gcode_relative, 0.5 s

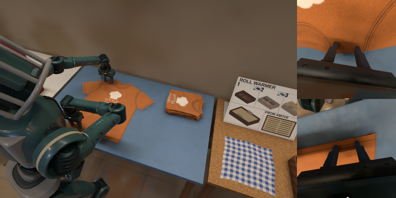R 239 117 817, -1 0 -100, -40 92 1, 45. L 637 281 820, 10 3 -99, -39 92 -1, 46. Base. Camera -17 -642 1808, 53 43 -73, 66 -75 4

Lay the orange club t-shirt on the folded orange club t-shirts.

T1 G91 G1 X0.0 Y0.0 Z-3.1
T2 G91 G1 X0.0 Y0.1 Z-2.4
